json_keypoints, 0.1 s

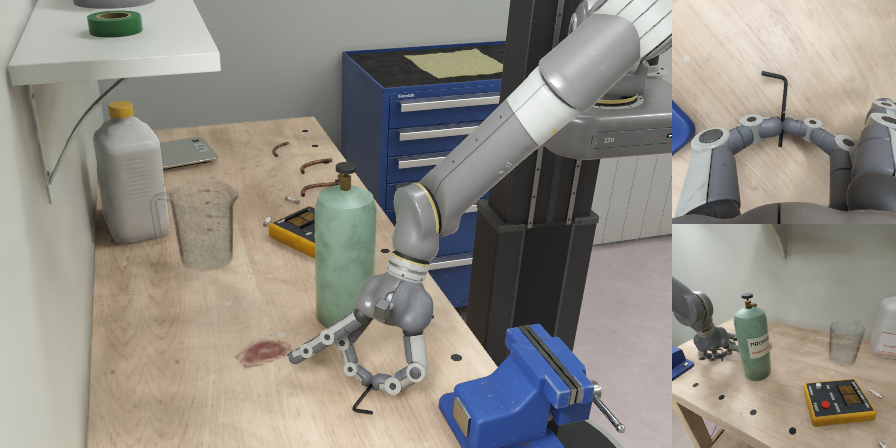R 350 -476 7, 25 -35 -90, -61 -78 13, 0, tips 0 -14 157, 30 116 164, 0 8 160, -30 119 162. Camera 1198 -700 737, -87 18 -46, 20 98 0
{"arm": {"points": [319.2, -434.8, 115.2, 355.8, -468.6, 5.6, 343.7, -484.3, 8.2], "thumb": [0.0, -13.9, 157.1], "index": [30.3, 116.2, 164.3], "middle": [0.0, 8.0, 160.2], "ring": [-30.3, 119.2, 161.9]}}

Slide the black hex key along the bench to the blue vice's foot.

{"arm": {"points": [311.3, -397.2, 115.3, 350.2, -427.9, 5.5, 339.2, -444.4, 8.0], "thumb": [0.0, -13.3, 156.5], "index": [30.3, 119.5, 161.2], "middle": [0.0, 6.7, 159.7], "ring": [-30.3, 119.6, 161.2]}}
